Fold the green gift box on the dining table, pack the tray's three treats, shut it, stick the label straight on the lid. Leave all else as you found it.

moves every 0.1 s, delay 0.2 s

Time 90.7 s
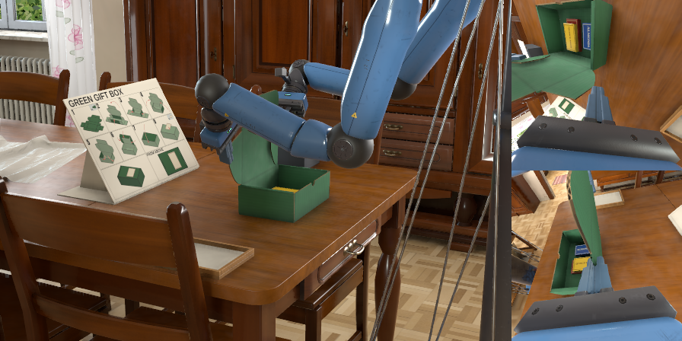C515 R513621776467557425409500540005e590585765 L478623716512579560452558434000e539597652

L517499519
L517499499
L517500491
L518500493
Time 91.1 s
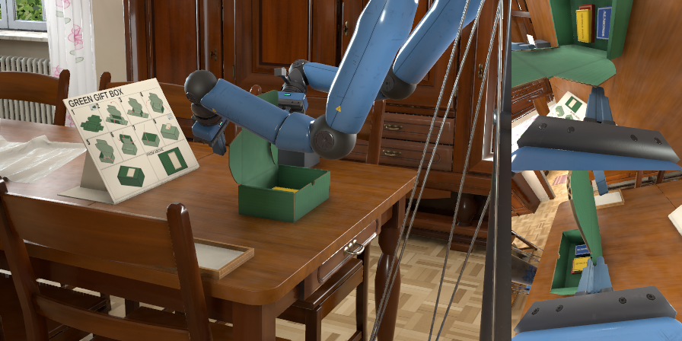C515 R513621776467557425409500541005e590585765 L479621726514578562452560436000e541597654

L520501497
L521501501500500499500
R499501500500501499500 L521501507
R499501500 L520501511
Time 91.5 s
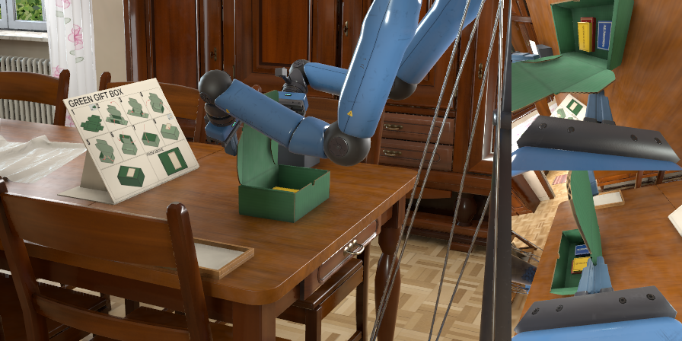C515 R513621776467557425408499540005e590584766 L487621723513578562452560436000e547599651

L518501515
L514500516
L509500514
R500502499501501501500 L507501510
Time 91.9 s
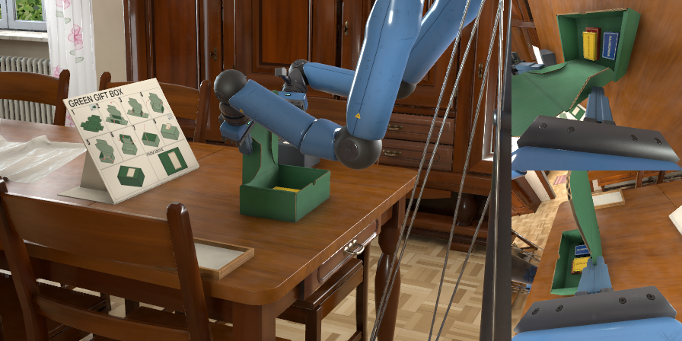C515 R513621776467557425408500540005e590584766 L495621728514578562452560436000e551600651

R503503496503501506500 L509503505502501502500
R507504493506501511500 L512506499503501503500
R510505491508501515500 L514508497503501504500
R511506491509501516500 L514510497502501504500
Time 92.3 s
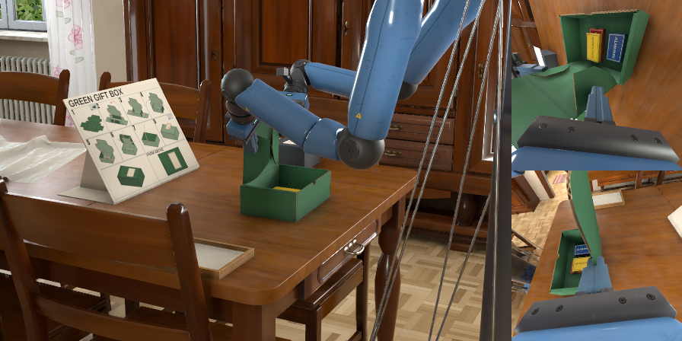C515 R514621776464557426408493540005e594588763 L498622730511577563451559436000e555600649

R511507491508501516500 L512512497502501504500
R510507491508501515500 L510514496503500505500
R510509491509501515500 L509514496503500505500
R511510491509500516500 L509514496502500505500
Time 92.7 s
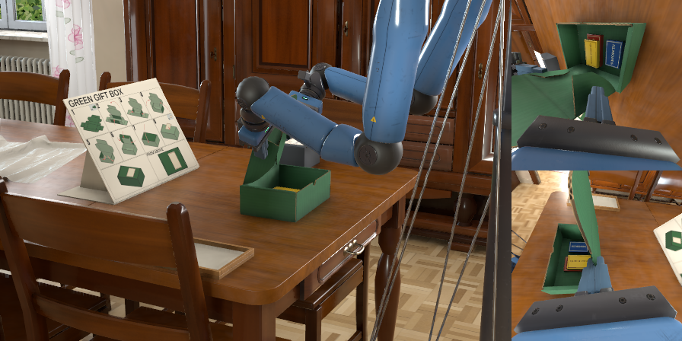C515 R520622773449555434414466538005e606595753 L503626728507575566447558439000e563602643

R511511492509500516500 L509514497502500505500
R510512492509500515500 L508514498503500505500
R509512493509500515500 L506515498503501505500
R508512494508499514500 L505514498502501504500
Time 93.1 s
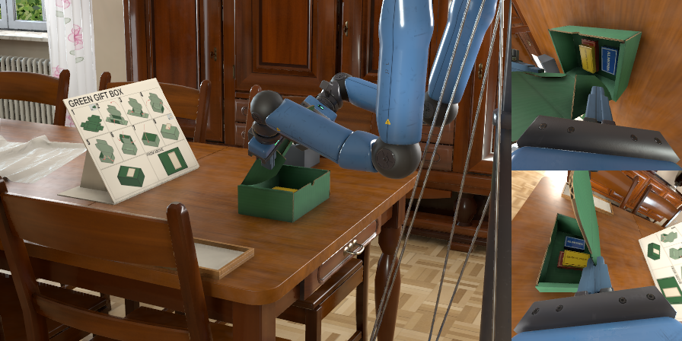C515 R525626771435549441426441533005e616600744 L507631726501573568443556441000e571602638

R504509495505499508500 L503509499501500502500
R501505497502500502500
hold
hold
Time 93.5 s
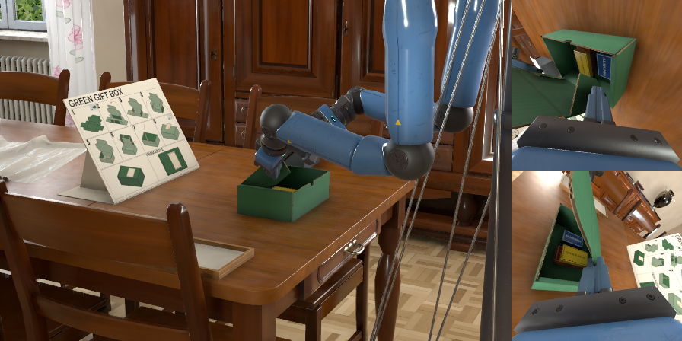C515 R528629769427542446438426526004e621601739 L509636725498571570440555442000e574601635

L494489486500500501500
L492475473498499502500
R499502499 L498462477494497504500
L507455486491494506500
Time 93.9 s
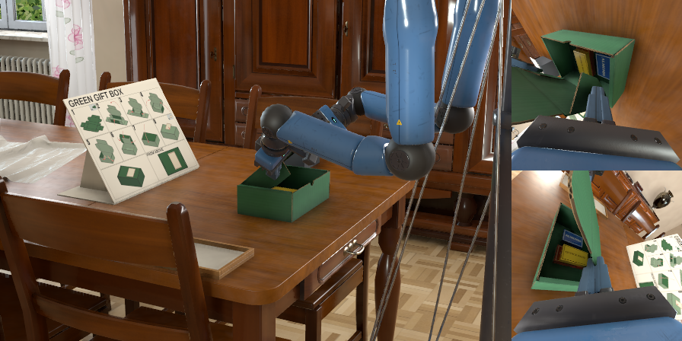C515 R528629769427542446438426527004e621601739 L508632721497571570439554442000e576601635

L512451493489493507500
L514452498488493507500
L516464512488493507500
L520477526487492508500
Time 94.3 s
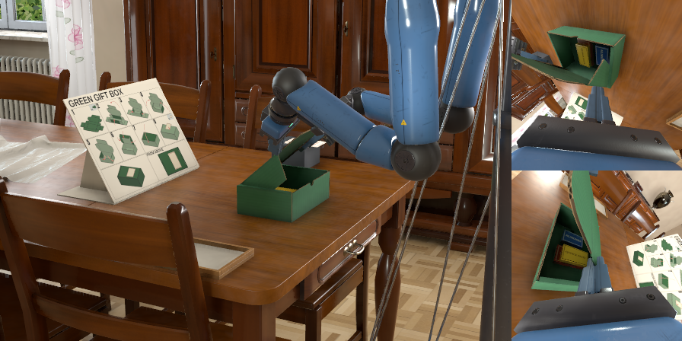C515 R528629769427542446438426527004e621601739 L511613715484579559440540430000e574601634

L522489536487492507500
L523496542487492506500
L523500544487493506500
L523500544488493506500
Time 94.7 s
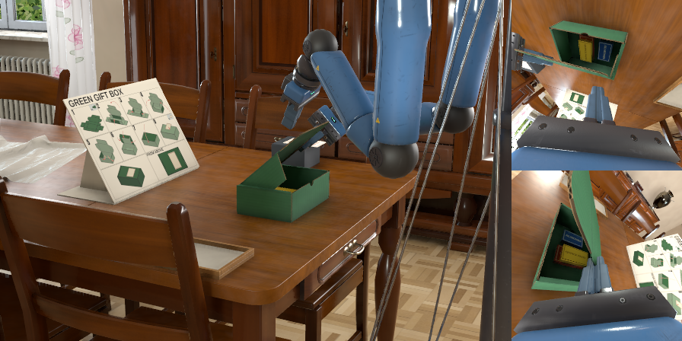C515 R528629769427542446438427527004e621601739 L520604727469586540446518418000e564601648

L526504540491495504500
L528510533495497502500
L523514516
L515516501
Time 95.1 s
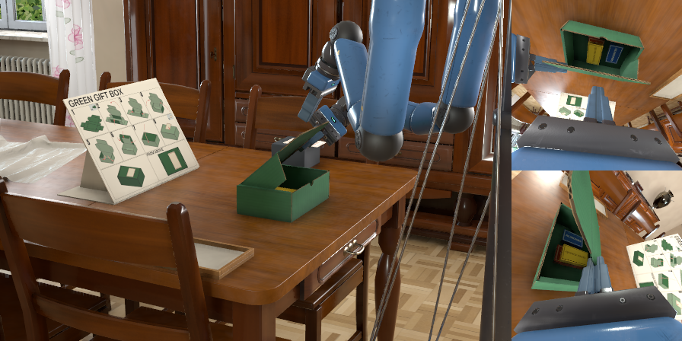C515 R528629769427542446438427527004e621601739 L532606745459588522454500411000e564598667

L509521495
L507526495
R499501500500500500500 L505530497500501500500
R500501500500500501500 L501533499
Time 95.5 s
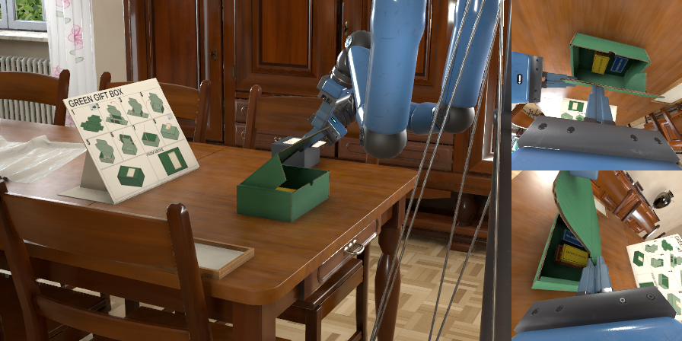C515 R528629768428542445438426526005e621601739 L538613747458588521454500411000e566599663

R501502499501500502500 L497532501
R502503498502500504500 L495528502
R504505498503500507500 L494524502
R505507497504500508500 L493521502
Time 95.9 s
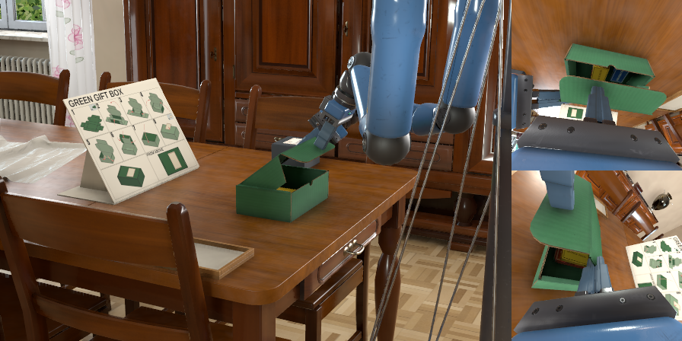C515 R528630768426541446440423524005e622601737 L539626747458588522454500411000e566600658

R506507496504499508500 L491518503
R506507496504498508500 L491514504
R505508496504498508500 L494512503
R506509497504498509500 L498511501
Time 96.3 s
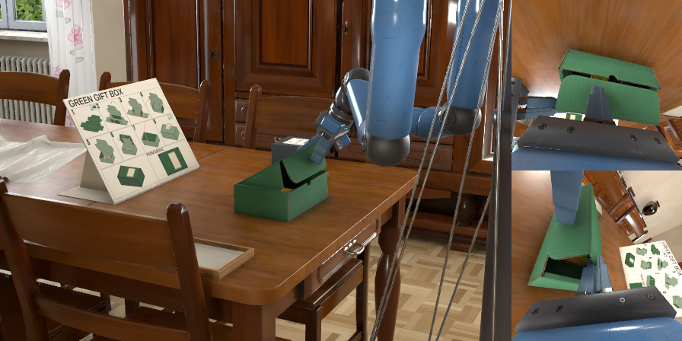C515 R529633768420535451451415519005e625602734 L536635747458588521454499411000e566600657

R506510497505498509500 L502510499
R505509497505499509500 L504508498
R504506497 L502505499
R503503498501499501500
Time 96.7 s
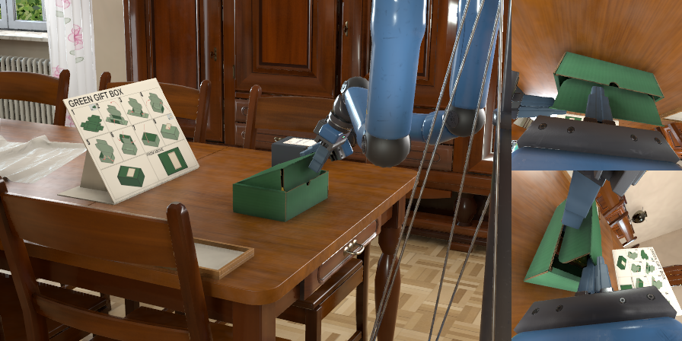C515 R531636767416526452464407512004e626602732 L537640747458588521454500411000e566601656

hold
hold
R502501498500498500511 L498486490497504494500
L495473482493508488500
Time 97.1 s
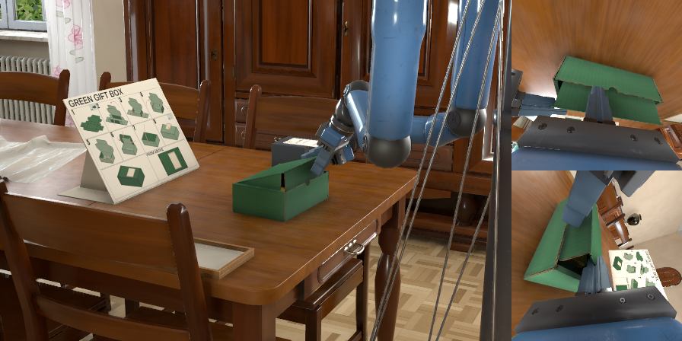C515 R531637767415524453467406511004e627602732 L537641747458588521454500411000e566601655

R501501499500499499500 L484470489493506487500
L473474501493502488500
L466488508494501491500
R500500501500500500497 L467502511496500494500
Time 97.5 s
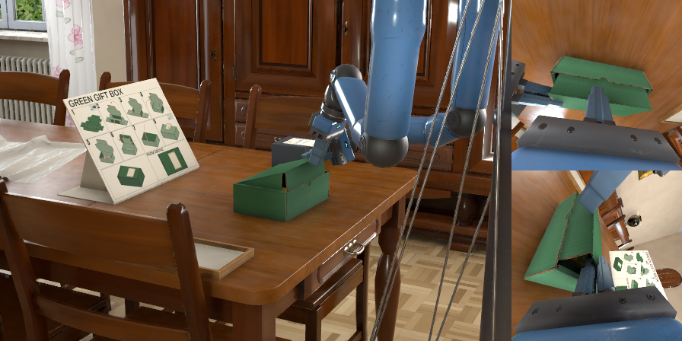C515 R532637766416524452467406510016e627602732 L533631743474595516447500415000e562599661

L479504507498500497500
R500500500500500500509
L500499499500500500500
hold
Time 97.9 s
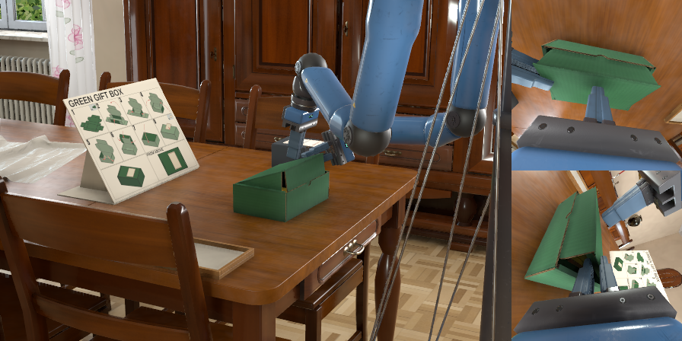C515 R532637766416524452467406510015e627602732 L522630746482598511447500415000e557597668

hold
hold
hold
L500500500
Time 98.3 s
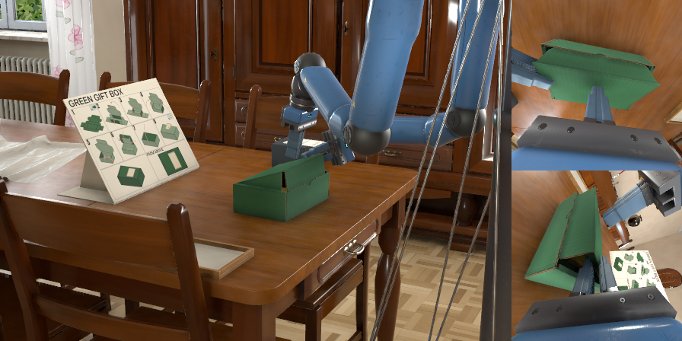C515 R532637766416524452467406510015e627602732 L522630746482598511447500415000e557597668

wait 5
R499500500
hold
hold
hold
R505498503 L501503499
R512496507 L502505499
R521494512 L502504499
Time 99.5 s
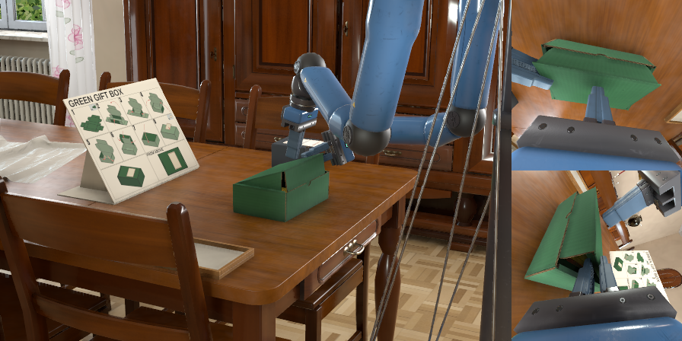C515 R532637767416524452467406510015e627602732 L522630746482598511447500415000e558597667

R527492515 L502503499
R525493513 L503508498
R517495509 L505514497
R508497505 L505517497
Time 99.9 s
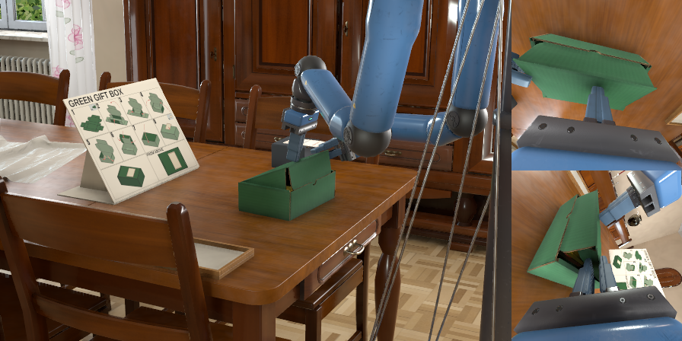C515 R541635772416525452467406510015e628602731 L522632745482598511447500415000e558598666

L504518498
L502516498
L502513499
L501510499
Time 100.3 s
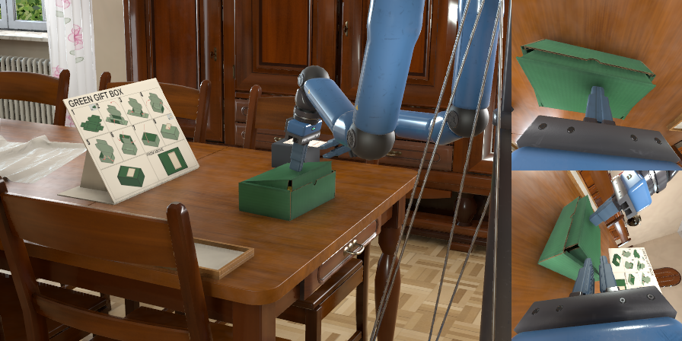C515 R544634774416525452467406510015e628602732 L524640744482598511447500415000e560599663

L501508499
L500506499
L500504500
L500502500
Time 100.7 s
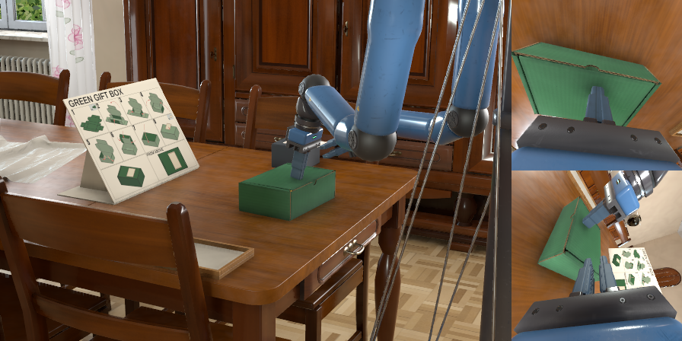C515 R544634774416524452467406510015e628602732 L525644744482598511447500415000e560599662

hold
hold
R498501515506511491515 L497485497
R496501530511523482500 L493471493
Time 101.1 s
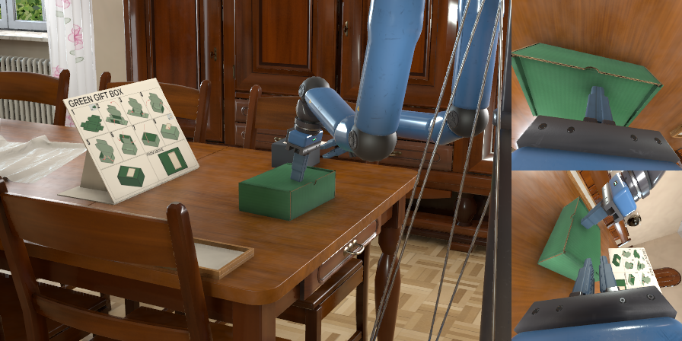C515 R544634774416524452467406510015e628602732 L525644744482598511447500415000e560599663

R496500534512528480500 L484475484499500499500
R496500533512529480500 L474488474499501498500
R496500532512530482500 L468495470499501498500
R497501532512531485500 L467497469498501498500
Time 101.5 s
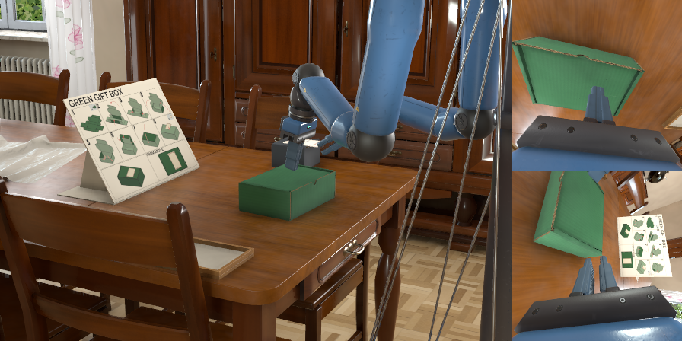C515 R543634788416554491445417512026e632602724 L518635737484598510446500416000e558599661

R499501532513531490500 L468498469
R500501530515529495500 L469498470498500499500
R500501528516526500500 L472497472498500499500
R501501527517522503500 L476497477499501499500
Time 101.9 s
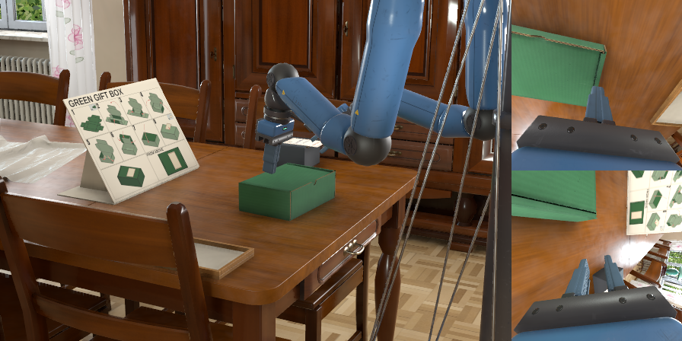C515 R542635803435563543441423524030e636601721 L502634722487599508445500416000e556600657

R501502526518517506500 L485499486
R501502524517513508500
R502503523515508509500
R503503522514503510500
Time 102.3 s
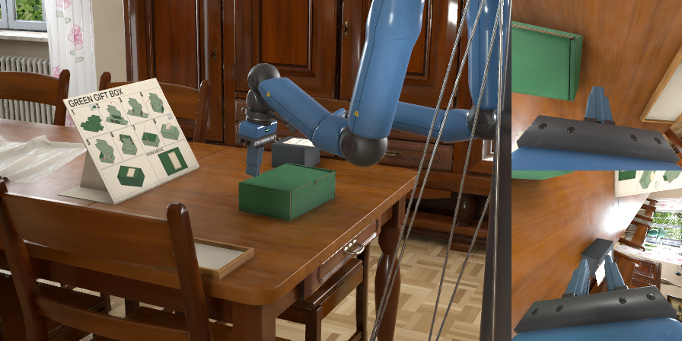C515 R542636813443545569453414518030e637601722 L497634717488599508444500417000e554600655

R504503521511500509500
R504503519508497508500
R505503517506496508500
R504505514503495507500
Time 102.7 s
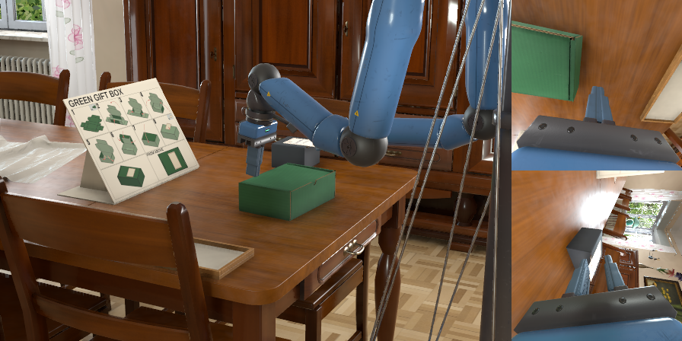C515 R544637822439525575465406503030e634601724 L497634717488599508445500417000e554600655

R505504514504496507500
R507503515504496508500
R508504515504495509500
R508504515503493508500
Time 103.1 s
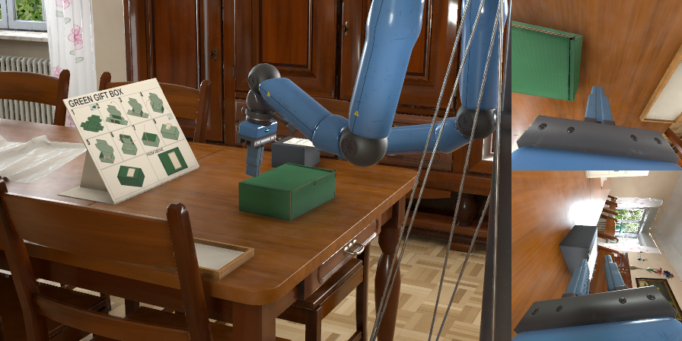C515 R546639828431513571477403495030e631602727 L497634717488599508445500417000e554600655

R509505514502491507500
R509505512500490506500
R509505510498488506500
R510506509495486505500
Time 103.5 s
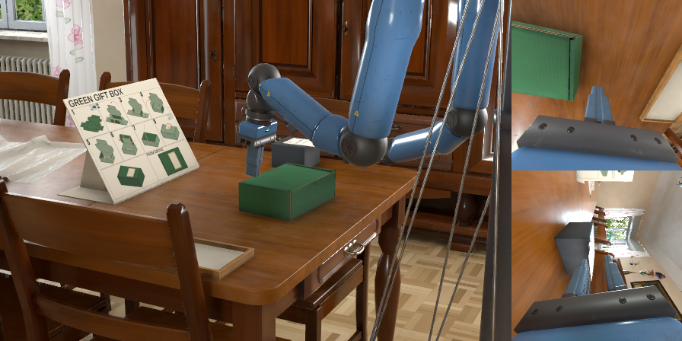C515 R550641834422502562489401490030e626602734 L497634717488599508445500417000e554600655

R511507509494486504500
R512507508493486504500
R510505505494488504500
R505502502496494502500
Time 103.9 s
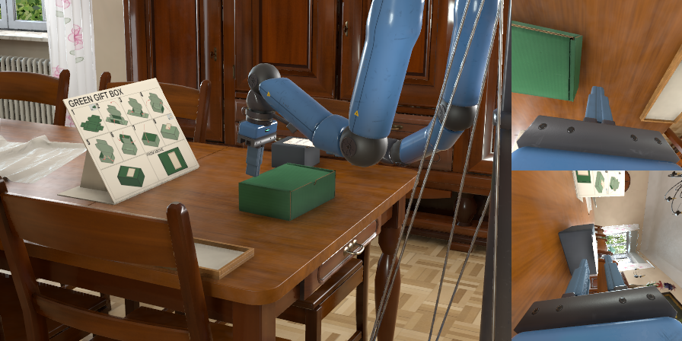C515 R555644838410501544498400497030e624600748 L497634717488599508445500417000e554600655

hold
hold
hold
hold
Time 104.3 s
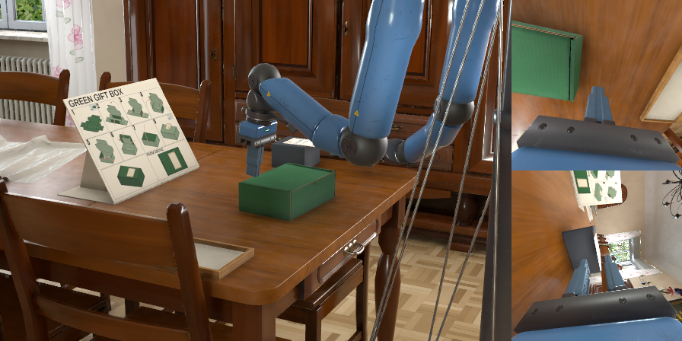C515 R556645839408500539500400500030e624599751 L497634717488599508445500417000e554600655

R490500504
R481499508500501500500
R478499510
R480500509
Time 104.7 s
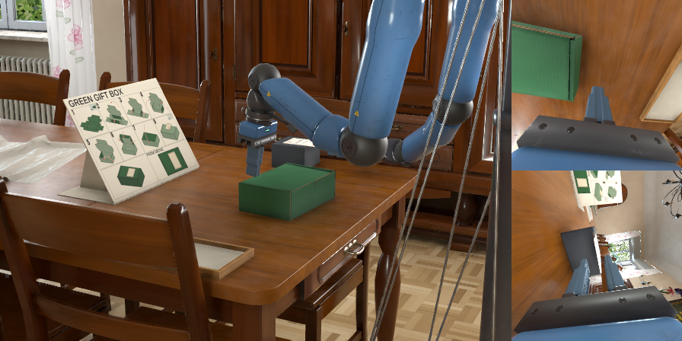C515 R552645840408500540500400500030e622598754 L497633717488599508445500417000e554600655

R488500505
hold
R500499500
hold
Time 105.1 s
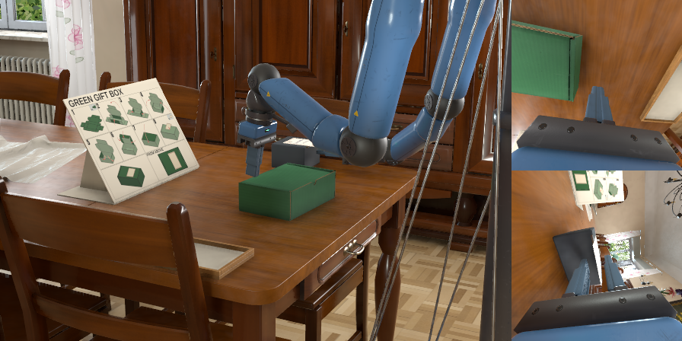C515 R546645843408500540500400500030e620596758 L497634717488599508445500417000e554600655

hold
hold
R500500500500500500470
hold
hold
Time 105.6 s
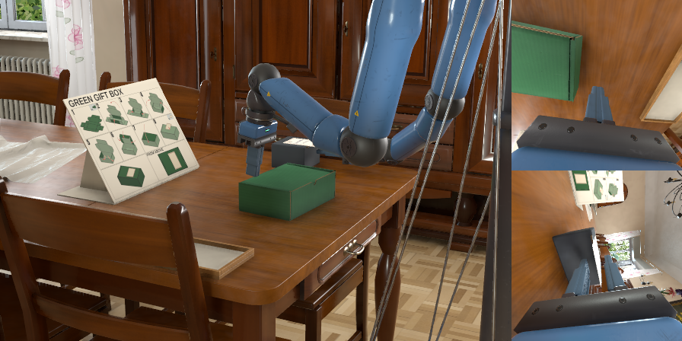C515 R546645843408500540500400500030e620596758 L497634717488599508445500417000e554600655

hold
hold
hold
R500501500500500500500
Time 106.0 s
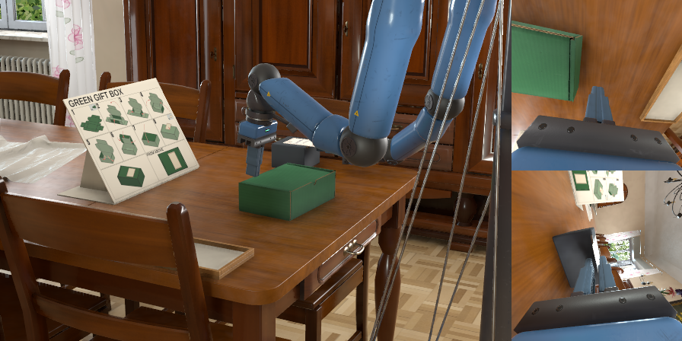C515 R546644843408500540500400500001e620596758 L497634717488599508445500417000e554600655

hold
hold
hold
R507491497
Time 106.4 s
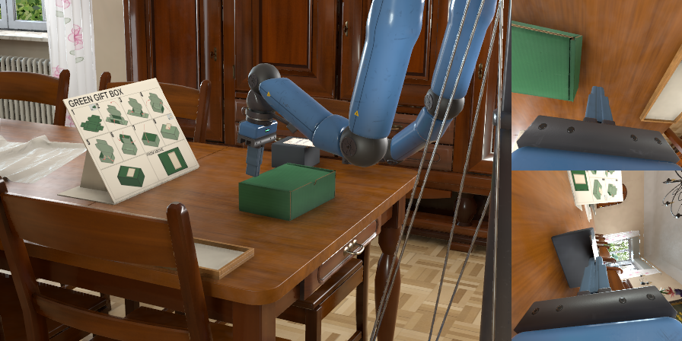C515 R546644843408500540500400500000e620596758 L497634717488599508445500417000e554600655

R511481493
R509474481
R501473470
R495483460501501501500
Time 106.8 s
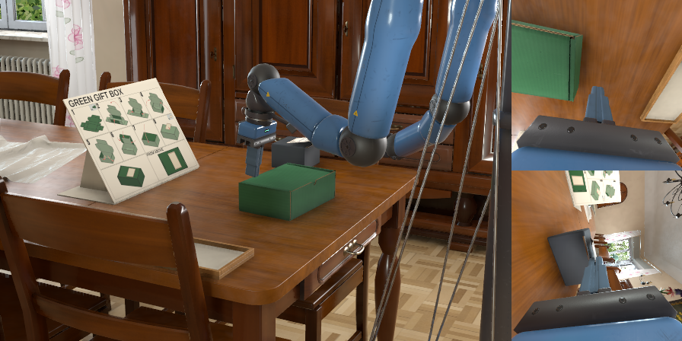C515 R549638839408501540500400500000e623600748 L497634717488599508445500417000e554600655

R491494454501502501500
R489499450500502500500
R489500450
R490499450500501501500
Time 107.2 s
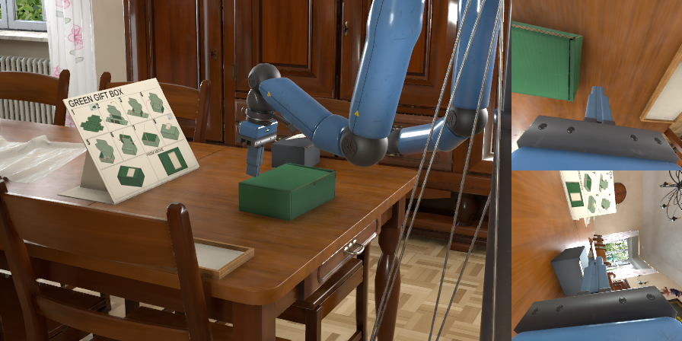C515 R546633820409501542499400500000e630602728 L497634717488599508445500417000e554600655

R491499450
R491499450500501501500
R490499452
R492500459501501500500
